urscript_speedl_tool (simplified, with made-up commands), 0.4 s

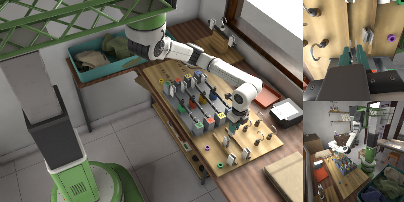R 360 1108 810, 0 100 -1, -82 0 -57, 18. Base. Camera 1223, -1 75 66, 100 2 0

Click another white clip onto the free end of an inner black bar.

speedl(in_tool([-0.185, -0.038, -0.089, -0.01, 0.00, 0.18]), a=5)
rq_move(255)
set_base([0.000, 0.000, 0.000])
